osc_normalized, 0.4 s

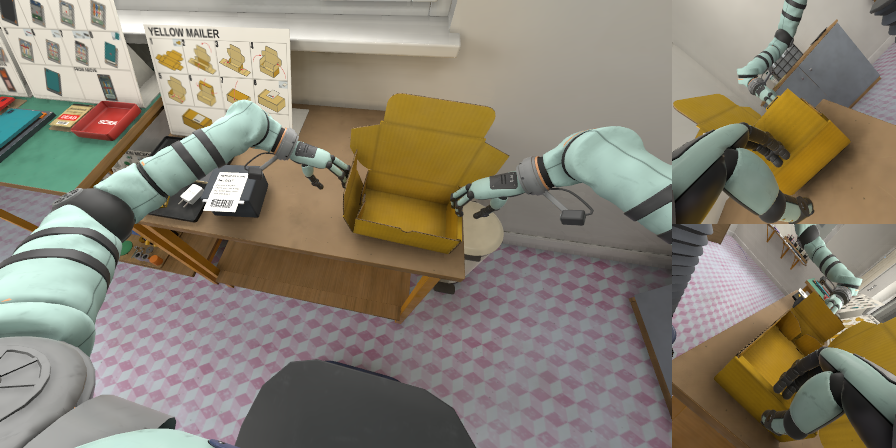R 540 -149 788, 0 8 -100, 3 100 8, 22, tips 12 21 104, 17 53 104, 3 57 105. L 551 145 800, 2 -34 -94, -5 94 -34, 47, tips 13 -9 104, 17 -69 105, 4 -69 105. Base. Head 14 45. Camera 199 21 1243, 49 17 -86, 24 -97 -6

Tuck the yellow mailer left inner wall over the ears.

[0.000, 0.000, 0.000, 0.000, 0.000, 0.000, 0.38, 0.000, 0.000, 0.000, -0.002, 0.023, 0.001, 0.006, 0.003, 0.005, -0.004, -0.319, 0.016, 0.144, 0.015, 0.001, -0.19, 0.000, 0.000, 0.000, 0.000, 0.000, 0.000, 0.000, 0.000, 0.000, 0.000, 0.000, 0.000, 0.000, 0.000]
